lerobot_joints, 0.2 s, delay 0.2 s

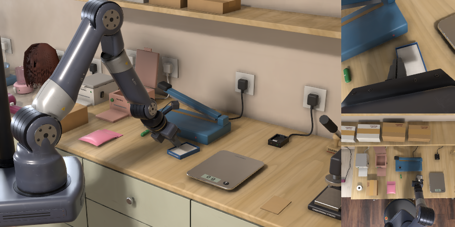R joints -31 44 108 -17 -13 -168, 489 274 27, 52 39 -76, 60 -80 0, 1. Torso joints 532. Camera 267 -1417 823, 11 92 -37, 99 -12 -1
{"j1.pos": -30.9, "j2.pos": 44.3, "j3.pos": 107.6, "j4.pos": -17.3, "j5.pos": -12.6, "j6.pos": -167.9, "grip.pos": 1, "t1.pos": 531.8}

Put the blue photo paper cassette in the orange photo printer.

{"j1.pos": -33.0, "j2.pos": 36.0, "j3.pos": 108.0, "j4.pos": -39.6, "j5.pos": -4.6, "j6.pos": -144.6, "grip.pos": 0, "t1.pos": 531.7}
